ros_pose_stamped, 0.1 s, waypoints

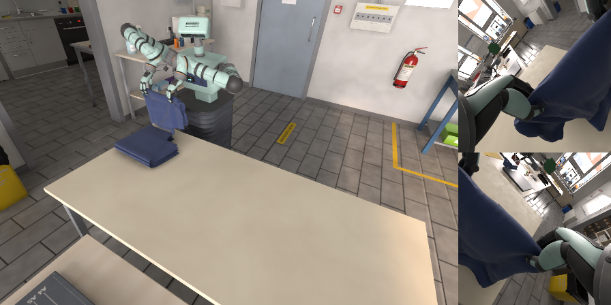R 474 -57 264, -1 0 -100, 100 0 -1, 4, tips 14 35 103, 17 51 105, 3 51 105. L 471 126 265, 0 0 -100, -100 1 0, 9, tips 13 -31 104, 18 -52 105, 5 -52 105. Base. Camera 1347 963 811, -70 -38 -60, -51 86 5
right_pose: {position: {x: 0.4742, y: -0.0569, z: 0.2642}, orientation: {x: -0.706, y: -0.708, z: 0.003, w: 0.003}}
right_gripper: {position: 0.0037}
right_thumb: {thumb_x: 0.0145, thumb_y: 0.0347, thumb_z: 0.1026}
right_index: {index_x: 0.0173, index_y: 0.0511, index_z: 0.1052}
right_middle: {middle_x: 0.0035, middle_y: 0.0509, middle_z: 0.1047}
left_pose: {position: {x: 0.4710, y: 0.1260, z: 0.2646}, orientation: {x: -0.705, y: 0.709, z: 0.001, w: 0.000}}
left_gripper: {position: 0.0088}
left_thumb: {thumb_x: 0.0131, thumb_y: -0.0306, thumb_z: 0.1035}
left_index: {index_x: 0.0180, index_y: -0.0520, index_z: 0.1049}
left_middle: {middle_x: 0.0045, middle_y: -0.0521, middle_z: 0.1048}
base: {forward: 0.0000, left: 0.0000, turn_left: 0.000}

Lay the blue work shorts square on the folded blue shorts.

right_pose: {position: {x: 0.5072, y: -0.0569, z: 0.2284}, orientation: {x: -0.709, y: -0.705, z: 0.003, w: 0.000}}
right_gripper: {position: 0.0000}
right_thumb: {thumb_x: 0.0176, thumb_y: 0.0649, thumb_z: 0.0841}
right_index: {index_x: 0.0164, index_y: 0.0263, index_z: 0.0930}
right_middle: {middle_x: 0.0043, middle_y: 0.0393, middle_z: 0.0987}
left_pose: {position: {x: 0.5039, y: 0.1260, z: 0.2290}, orientation: {x: -0.703, y: 0.711, z: 0.002, w: 0.001}}
left_gripper: {position: 0.0000}
left_thumb: {thumb_x: 0.0180, thumb_y: -0.0657, thumb_z: 0.0825}
left_index: {index_x: 0.0165, index_y: -0.0278, index_z: 0.0929}
left_middle: {middle_x: 0.0041, middle_y: -0.0398, middle_z: 0.0992}
base: {forward: 0.0000, left: -0.0009, turn_left: 0.000}
